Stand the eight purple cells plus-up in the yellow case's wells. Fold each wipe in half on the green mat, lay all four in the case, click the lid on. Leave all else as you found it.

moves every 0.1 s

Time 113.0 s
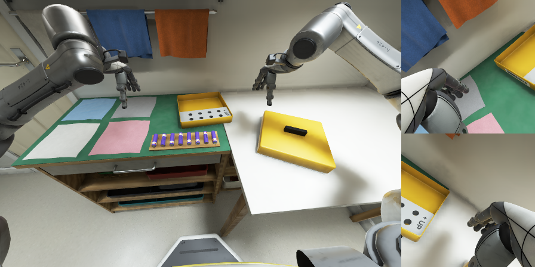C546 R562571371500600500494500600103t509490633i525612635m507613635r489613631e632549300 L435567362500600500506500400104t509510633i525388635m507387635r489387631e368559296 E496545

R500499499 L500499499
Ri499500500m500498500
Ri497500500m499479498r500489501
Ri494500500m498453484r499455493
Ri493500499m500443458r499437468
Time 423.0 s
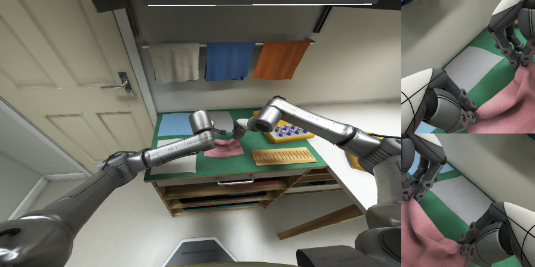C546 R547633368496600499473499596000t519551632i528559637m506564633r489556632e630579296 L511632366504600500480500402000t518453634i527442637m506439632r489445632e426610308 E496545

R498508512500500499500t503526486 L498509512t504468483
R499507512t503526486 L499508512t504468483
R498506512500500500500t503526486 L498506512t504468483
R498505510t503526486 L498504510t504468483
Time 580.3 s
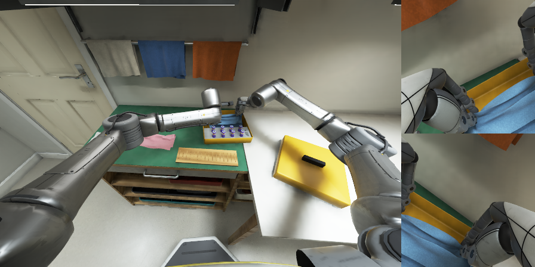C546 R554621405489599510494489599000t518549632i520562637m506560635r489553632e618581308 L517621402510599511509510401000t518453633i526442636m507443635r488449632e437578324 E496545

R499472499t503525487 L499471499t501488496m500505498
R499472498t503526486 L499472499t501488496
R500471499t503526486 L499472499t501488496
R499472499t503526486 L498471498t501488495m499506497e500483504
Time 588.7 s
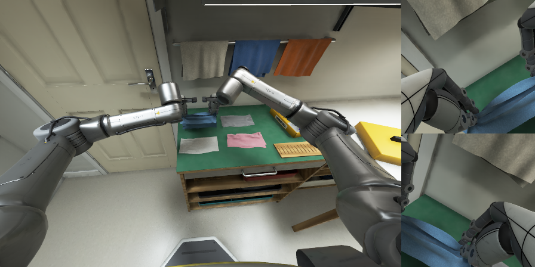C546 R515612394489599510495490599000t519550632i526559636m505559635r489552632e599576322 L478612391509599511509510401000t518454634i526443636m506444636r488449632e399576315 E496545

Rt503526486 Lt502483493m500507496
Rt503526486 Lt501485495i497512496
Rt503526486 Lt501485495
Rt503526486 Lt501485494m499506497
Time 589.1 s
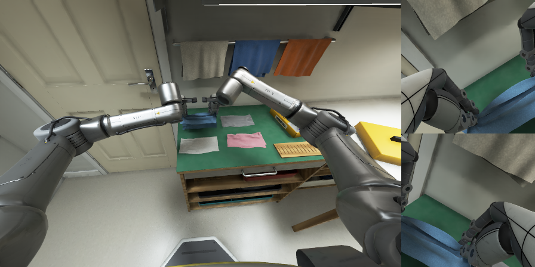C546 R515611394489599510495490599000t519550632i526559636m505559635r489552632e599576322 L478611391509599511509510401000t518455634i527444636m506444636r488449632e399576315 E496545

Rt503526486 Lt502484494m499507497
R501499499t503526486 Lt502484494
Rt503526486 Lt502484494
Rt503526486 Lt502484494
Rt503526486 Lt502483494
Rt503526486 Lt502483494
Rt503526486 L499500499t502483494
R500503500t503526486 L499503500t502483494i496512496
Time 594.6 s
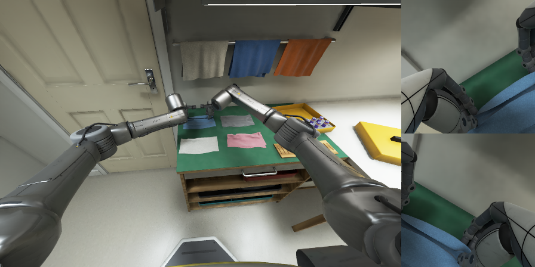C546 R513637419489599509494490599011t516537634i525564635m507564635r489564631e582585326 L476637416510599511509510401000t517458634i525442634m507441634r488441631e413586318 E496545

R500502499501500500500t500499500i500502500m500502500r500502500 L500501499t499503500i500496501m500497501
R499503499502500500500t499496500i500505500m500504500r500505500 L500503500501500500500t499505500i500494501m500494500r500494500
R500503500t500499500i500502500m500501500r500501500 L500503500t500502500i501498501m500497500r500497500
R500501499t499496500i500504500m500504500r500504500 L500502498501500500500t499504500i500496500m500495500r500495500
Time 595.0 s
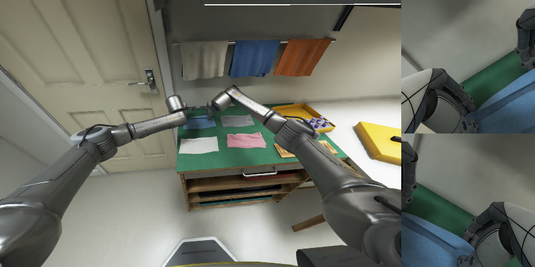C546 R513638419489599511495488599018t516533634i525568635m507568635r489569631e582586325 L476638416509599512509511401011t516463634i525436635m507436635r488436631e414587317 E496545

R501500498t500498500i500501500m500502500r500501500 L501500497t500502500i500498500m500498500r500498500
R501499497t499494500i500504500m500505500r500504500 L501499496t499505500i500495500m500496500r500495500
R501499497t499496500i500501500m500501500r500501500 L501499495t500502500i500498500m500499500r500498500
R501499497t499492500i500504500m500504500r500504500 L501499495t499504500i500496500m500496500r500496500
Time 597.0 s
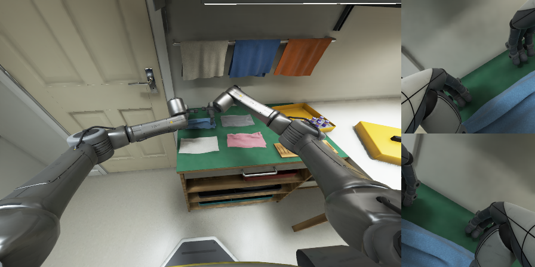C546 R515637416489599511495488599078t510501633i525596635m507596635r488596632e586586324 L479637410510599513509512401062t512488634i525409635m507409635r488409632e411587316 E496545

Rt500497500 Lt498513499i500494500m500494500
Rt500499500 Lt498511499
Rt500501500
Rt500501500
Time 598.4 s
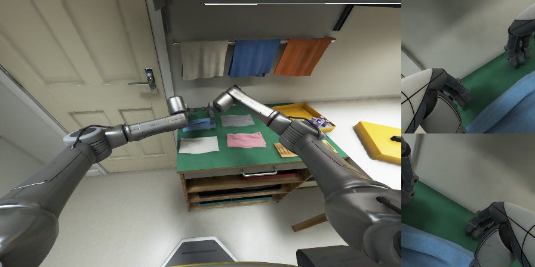C546 R515637416489599511495489599075t511505634i525597635m507596635r488597632e586586324 L479634407509599511509510401059t512488634i525413635m507412635r488412632e409586316 E496545

L501499493t501492500i500505500m500505500r500505500
L500500493499500500500t502490501i500507500m500507500r500507500
L500500493498500500500t502490501i500505500
L501500493498500500500t502490500i500506500m500506500r500507500
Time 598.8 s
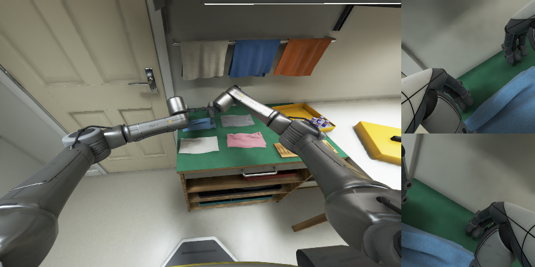C546 R515637416489599511495488599074t511506634i525597635m507596635r488597632e586586324 L480634404510599509509508401040t514477634i525420635m507420635r488419632e409586316 E496545

L501500493498500500500t501496500i500504500m500505500r500506500
L501500493t501496500i500507500m500507500r500507500
L500500493499500500500t500497500i500508500m500509500r500506500
Rt500501500 L500500494t501496500i500505500m500505500r500506500
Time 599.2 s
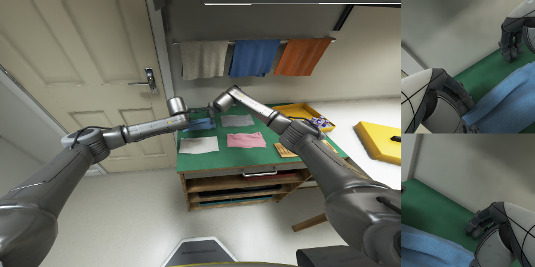C546 R515637416489599511495488599074t511506634i525597635m507596635r488597632e586586324 L480635402510599507509506401026t515471634i525428635m507429635r488428632e408587315 E496545

L500499496499500499500t501496500i500505500m500505500r500506500
Lt501496500i500504500m500503500
Lt500498500i500501500m500501500
Lt501492498i499504499m500503499r500505500
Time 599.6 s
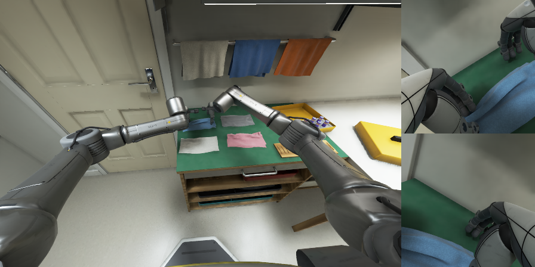C546 R515637416489599511495488599074t511506634i525597635m507596635r488597632e586586324 L480635401510599506509505401017t516466634i525433635m507433635r488433632e407587315 E496545

Lt500499500i500501500m500501500r500500499
Rt500501500 Lt500497499i500502499r500501500
Rt500501500 Lt501490497i500505498m500503499r500503500
Rt500501500 L500501500t500501501i500499501m499500500r500499500
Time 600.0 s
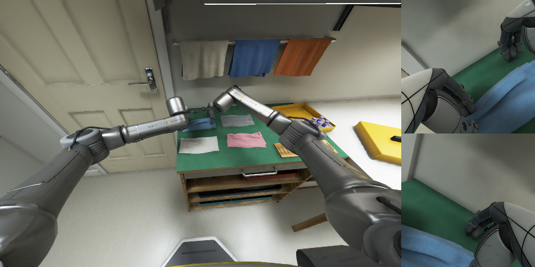C546 R515637416489599511495488599074t511506634i525597635m507596635r488597632e586586324 L480635401510599506509505401008t517460633i524437634m507435635r488436632e407587315 E496545

Rt500499500 L500503500499500500500m500499500
L500505499498500500500
L500506499498500500500
L500505499498500500500t500501500
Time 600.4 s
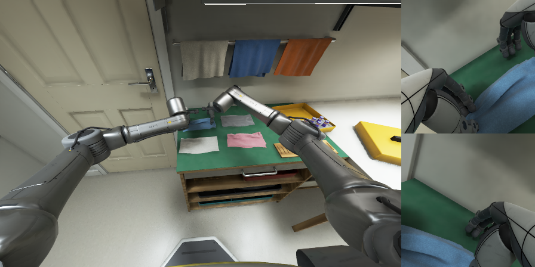C546 R515637416489599511495488599075t511505634i525597635m507596635r488597632e586586324 L480637401510599504509503400013t516464635i525434636m507434635r488434631e408587315 E496545

L500503499
L500502499
L500502499
hold
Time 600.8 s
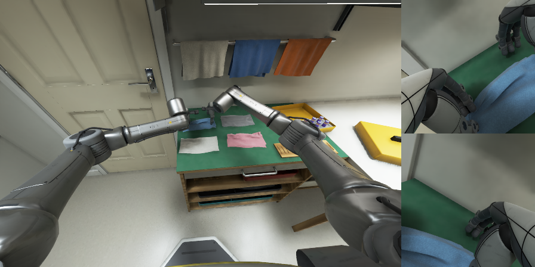C546 R515637416489599511495488599075t511506634i525597635m507596635r488597632e586586324 L480638401510599503509502400014t516464634i525434636m507434635r488434631e409588315 E496545

hold
L500501501t500503500i500498500m500497501r500497500
L500501502t500502500i500499500m500498501r500498500e503497502
L500501502t499505500i500495500m500494501r500496500
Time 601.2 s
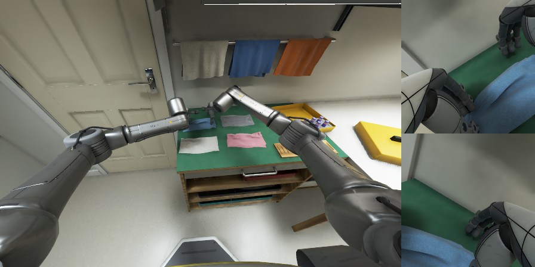C546 R515637416489599511494488599075t511506634i525597635m507596635r488597632e586586324 L480638402510599503509502400017t516467634i524434636m507433635r488432631e409587316 E496545

L499501502t500502500i501497500m500497500r500499500
L499501503t499505500i501493500m500493500r500496500
L499500503t499503500i501495500m500497500r500499500
L500500503t499506500i500493500m500495500r500496500
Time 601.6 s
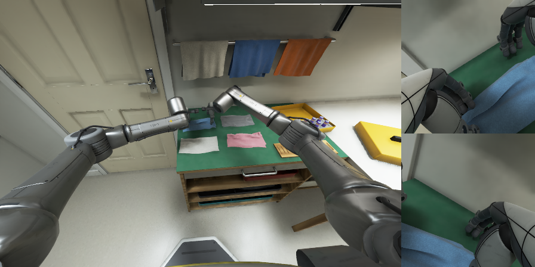C546 R515637416489599511494488599075t511506634i525597635m507596635r488597632e586586324 L480638403510599502509502400028t515472634i525427635m507427635r488429631e410587316 E496545

L500500502i500497500m500499500r500498500
L499500502501500500500t499506499i500496500m500497500r500495500
Rt500499500 L499500502i500499500
L499500502t499507499i500496500m500495500r500494500
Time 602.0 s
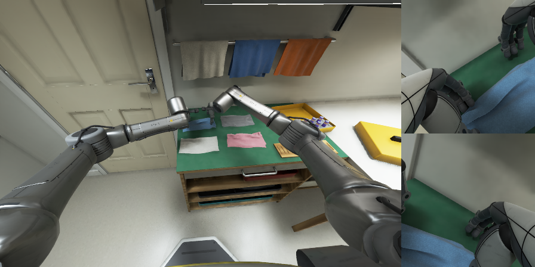C546 R515637416489599511494488599075t511505634i525597635m507596635r488597632e586586324 L480638404510599503509502400037t514477633i525424635m507424635r488423631e410587316 E496545

L500500502t499505500i500498500m500497500r500497500
L500500502t499507500i500495500m500495500r500495500
L500499502
L500499502t499508500i500494500m500494500r500494500
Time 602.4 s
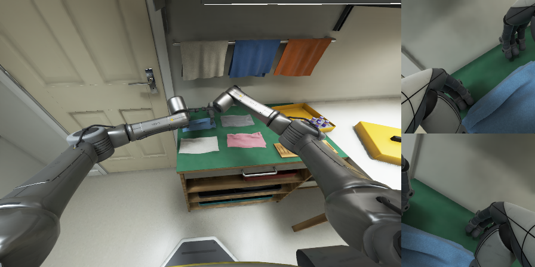C546 R515637416489599511494488599075t511505634i525597635m507596635r488597632e586586324 L480638406510599503509502400049t513484633i525418635m507418635r488418631e411586317 E496545

L500500502t499505501i500498500m500497500r500498500
L500499502501500500500t499506500i500496500m500495500r500495500
L499499502t499504500m500498500r501497500
L499500502t499507500i499494500m500495500r501494500
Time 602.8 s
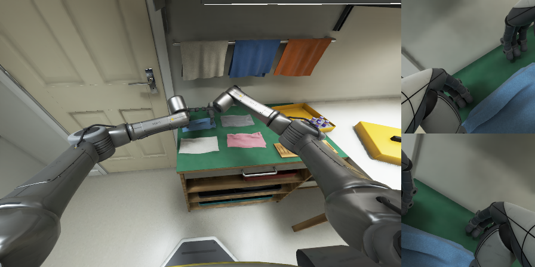C546 R515637416489599511494488599075t511505634i525597635m507596635r488597632e586586324 L480638407510599504509503400059t512489633i525414635m507413635r489413631e412586317 E496545

L500500502t499507500i499494500m500495500r500495500
Li500496500
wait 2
Lt500501500
L499500499t500499501i500501500
Rt500498500 L499499501502500500500t500496501i500502500m500501500r500503500
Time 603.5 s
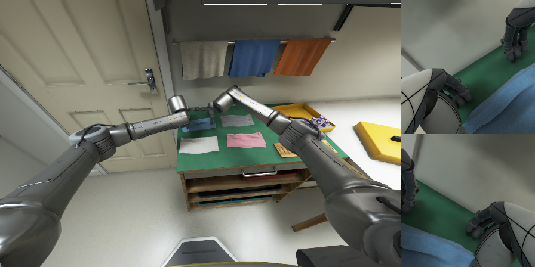C546 R515637416489599511494488599075t511505634i525597635m507596635r488597632e586586324 L480638408510599504509503400068t511493634i525409635m507409635r488408631e413586317 E496545

L499499503t501490500i500505500m500503500r500506500
L499499504503500500500t501496500i500501500m500501500r500501500
L499499504504500500500t501496500m500501500r500499500
L499498504i500499500
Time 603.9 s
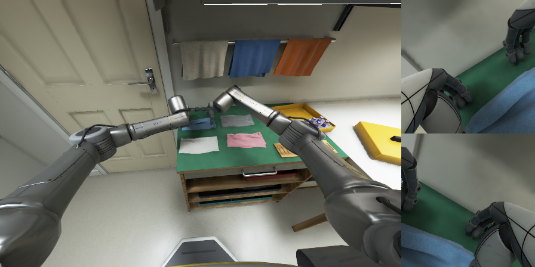C546 R515637416489599511494488599075t511505634i525597635m507596635r488597632e586586324 L480638409510599507509506401061t512488634i525411635m507410635r488411631e413587317 E496545

L499498504503500501500i500501500m500502500r500501500
L499498504t500497500i500502500m500501500r500504500
Rt500499500 L499498504502500500500t500491500i499506500m500503500r500506500
L499497505502500500500t500499500i500501500m500501500r500501500
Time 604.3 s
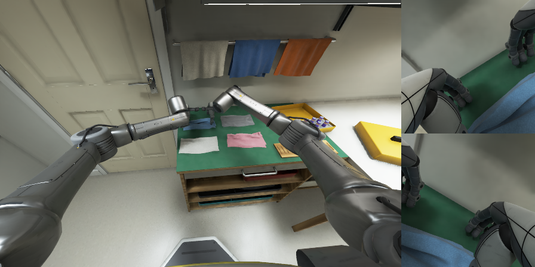C546 R515637416489599511495488599075t511505634i525597635m507596635r488597632e586586324 L480637412509599510509509401055t513484634i525414635m507412635r489414631e414587317 E496545

L499497506t500494500i500504500m500503500r500502500
L500498506501500500500t500502500i500499500m500501500r500498500
L500499507t500501500m500501500r500499500
L500499508501500500500i500499500r500499500
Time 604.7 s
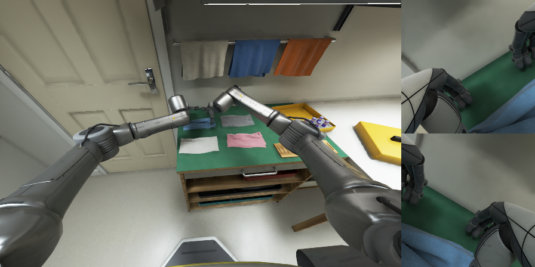C546 R515637416489599511494488599075t511505634i525597635m507596635r488597632e586586324 L480637415509599511509510401052t513483634i525415635m507414635r488414631e415586318 E496545

L499498508t500499500m500501500r500501500
L499499507501500500500t500499500i500501500
L499499507m500502500
L500500507t500499500i500501500m500501500r500501500
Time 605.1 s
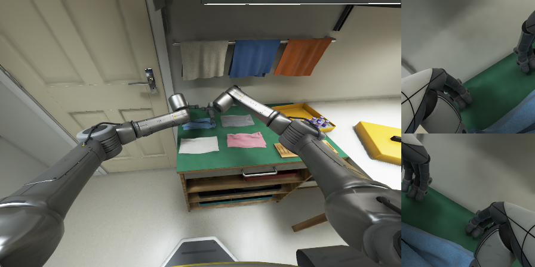C546 R515637416489599511495488599075t511505634i525597635m507596635r488597632e586586324 L479637418509599512509511401051t513483634i525415635m507415635r489415631e418586319 E496545

L500499507t500498500i500502500m500501500r500502500
L499499507501500500500t500496500i500502500m500501500r500505500
L498499508t500499500r500501500
L499499507t500497500i500502500m500502500r500503500
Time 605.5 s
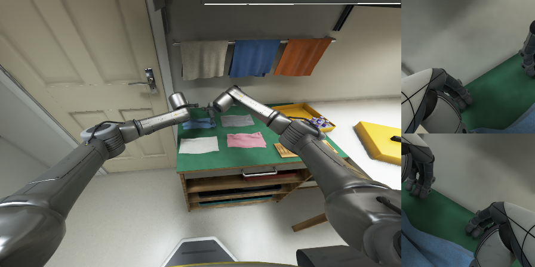C546 R515637416489599511495488599075t511505634i525597635m507596635r488597632e586586324 L479637422509599512509511401047t513481634i525417635m507417635r489418631e421585320 E496545

L500499507t500499500i500501500r500499500e510495503
Rt500500501 L500499507501500500500
L499499507r500499500
R500500499
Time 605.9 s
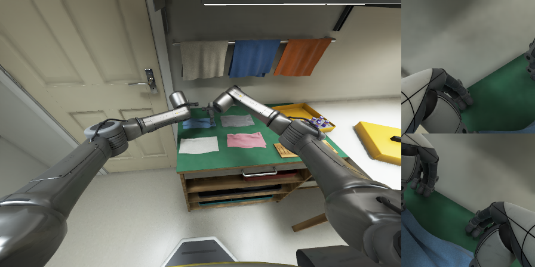C546 R515637416489599511495488599075t511506635i525597635m507596635r488597632e586586324 L479637425509599513509512401046t513481634i525418635m507418635r489418631e424584321 E496545

Rt500499499
Rt500499499 L500500499
Lt500499499
L500499499
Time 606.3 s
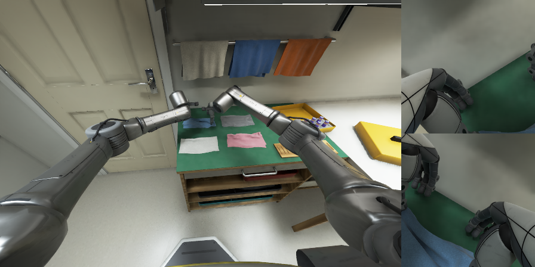C546 R515637416489599511495488599075t511505634i525597635m507596635r488597632e586586324 L479637426509599513509512401046t513481634i525418635m507418635r489418631e424584321 E496545

L499496499501500500500
L499493498502500500500
L499491497503500500500
L499491496503500500500t500502501i500499500m500499500r500499500
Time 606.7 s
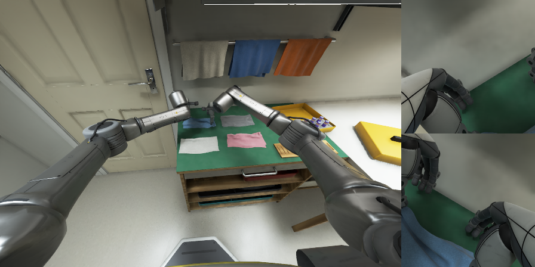C546 R515637416489599511495488599075t511505634i525597635m507596635r488597632e586586324 L479635425509598516509515402045t514480634i525418635m507418635r489418631e422584321 E496545

L498493493
L498497489t500502500i500498500m500498500r500498500
L497499487501500500500t500501500m500498500r500498500
L497499487r500499500
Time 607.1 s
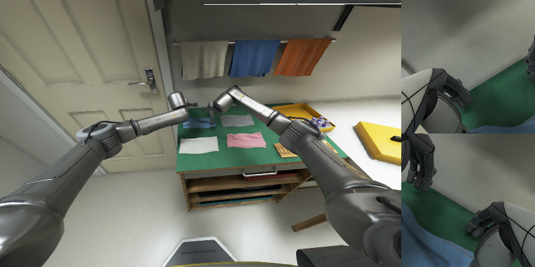C546 R515637416489599511495488599075t511505634i525597635m507596635r488597632e586586324 L478634422509598518509517402050t513482634i525416635m507416635r488415631e418585319 E496545

L497499487t500502500i500498500m500498500r500498500
L497499488
L498501492500500500500
L500504496
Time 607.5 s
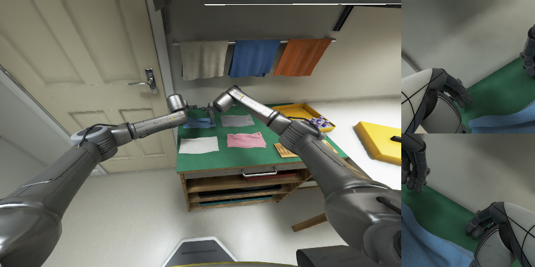C546 R515637416489599511495488599075t511505634i525597635m507596635r488597632e586586324 L477634418509598518509517402053t513484634i525415635m507414635r488414631e414586318 E496545

L500506498
L500506498
L500505498
Rt500501500 L500505498e503500501
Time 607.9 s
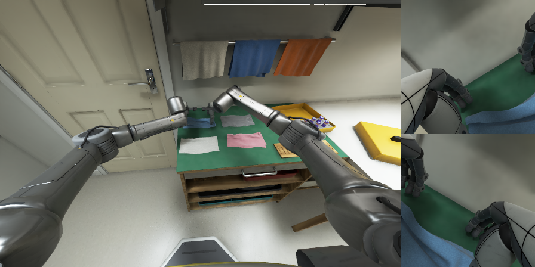C546 R515637416489599511495488599075t511505634i525597635m507596635r488597632e586586324 L477637418509598518509517402053t513484634i525415635m507414635r488414631e414588317 E496545

L500503495
L500500492
L500500490
L501500490t500502500
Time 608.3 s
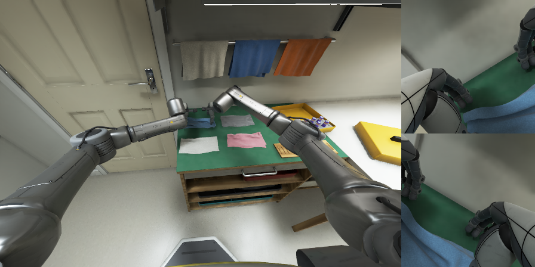C546 R515637416489599511495488599075t511505634i525597635m507596635r488597632e586586324 L478637415509598518509517402051t513482634i525415635m507414635r488414631e413588316 E496545

L500500490t500503500
L501500490
L500500490t499504500
L501500490
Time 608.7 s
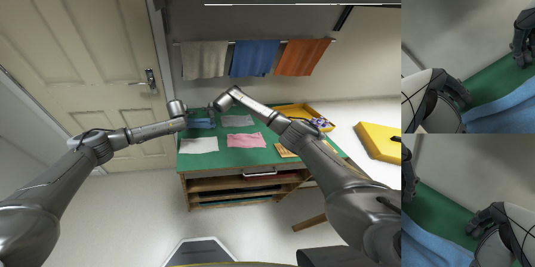C546 R515637416489599511495488599075t511505634i525597635m507596635r488597632e586586324 L478637411509598518509517402052t513483634i525415635m507414635r488414631e410589315 E496545

R500500497 L501500490
R501500496501500500500 L501500490
R501500495 L500500490t499504501
R500500494t500498500 L500500490
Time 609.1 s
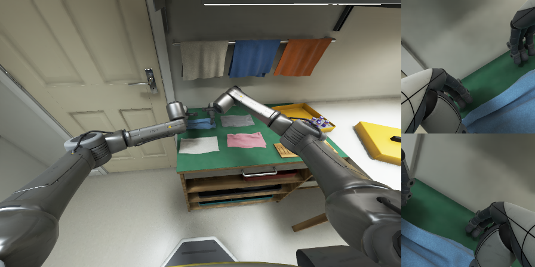C546 R515637415489599511495488599072t512508634i525597635m507596635r488597632e587587324 L478637407509598518509517402051t513482634i525415635m507414635r488414631e408590314 E496545

R500500494 L500500490t499505501
R500500494501500500500t499496500 L501500490
R500499494 L501501490t499506500
R500500494t499495500 L501501490
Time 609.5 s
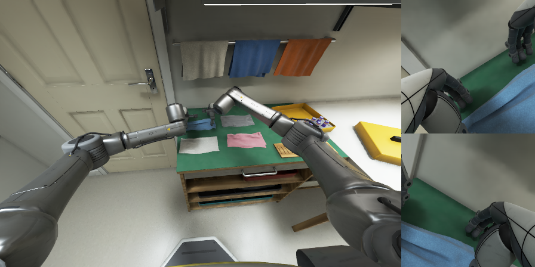C546 R516637413489599512495487599073t511507634i525597635m507596635r488597632e588587323 L478637404509598518509517402051t513482634i525415635m507414635r488414631e407591313 E496545

R501500494 L500501489e497500499
R501500494501500501500t499495500 L500500489t499507500
R501500494 L500500490t499508500
R500500494501500500500 L501501490
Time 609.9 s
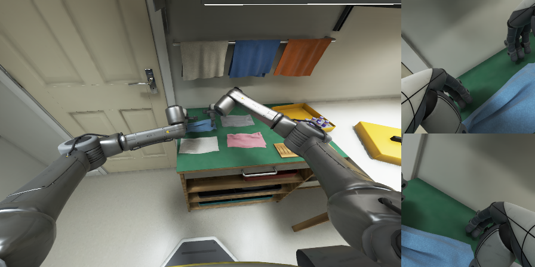C546 R516637411489599513495487599075t511505634i525597635m507596635r488597632e590587322 L478637400509598518509517402053t513484634i525415635m507414635r488414631e404591312 E496545

R500500494 L501501490
R500500494 L501501490
L500501493
Lt499507500
